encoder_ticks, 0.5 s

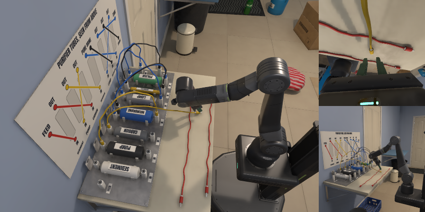R joints 3 28 88 -12 88 -25, 432 -129 58, -41 -20 -89, 44 -90 0, 25. Torso joints 325. Base. Camera 517 608 999, 11 -60 -79, -99 -17 0
2078,2366,3051,1906,3048,1758,25,325,0,0,2048

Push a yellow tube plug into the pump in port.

2076,2388,3072,1904,3006,1764,25,325,0,0,2048
